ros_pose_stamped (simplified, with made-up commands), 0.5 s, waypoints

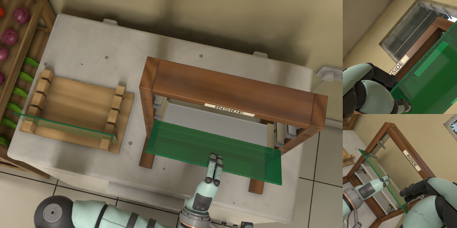R 312 -145 1353, 0 0 -100, 100 0 0, 81, tips 13 -10 103, 18 89 104, 3 90 105. L 505 -118 1195, 94 -14 -31, -30 8 -95, 0, tips 12 -35 105, 20 -46 105, 5 -46 105. Base. Camera 347 -17 2026, 29 0 -96, 8 -100 2
right_pose: {position: {x: 0.3115, y: -0.1452, z: 1.3528}, orientation: {x: -0.707, y: -0.707, z: 0.000, w: 0.002}}
right_gripper: {position: 0.0806}
right_thumb: {thumb_x: 0.0126, thumb_y: -0.0103, thumb_z: 0.1033}
right_index: {index_x: 0.0178, index_y: 0.0890, index_z: 0.1043}
right_middle: {middle_x: 0.0034, middle_y: 0.0896, middle_z: 0.1053}
left_pose: {position: {x: 0.5050, y: -0.1179, z: 1.1947}, orientation: {x: -0.515, y: 0.623, z: -0.439, w: 0.392}}
left_gripper: {position: 0.0000}
left_thumb: {thumb_x: 0.0122, thumb_y: -0.0350, thumb_z: 0.1046}
left_index: {index_x: 0.0200, index_y: -0.0461, index_z: 0.1048}
left_middle: {middle_x: 0.0049, middle_y: -0.0459, middle_z: 0.1053}
base: {forward: 0.0000, left: 0.0000, turn_left: 0.000}

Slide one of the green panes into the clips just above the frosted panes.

right_pose: {position: {x: 0.3113, y: -0.1454, z: 1.3529}, orientation: {x: -0.707, y: -0.707, z: 0.000, w: 0.002}}
left_pose: {position: {x: 0.5323, y: -0.1223, z: 1.1790}, orientation: {x: -0.518, y: 0.621, z: -0.442, w: 0.389}}
left_thumb: {thumb_x: 0.0180, thumb_y: -0.0741, thumb_z: 0.0776}
left_index: {index_x: 0.0149, index_y: -0.0253, index_z: 0.0929}
left_middle: {middle_x: 0.0038, middle_y: -0.0258, middle_z: 0.0922}
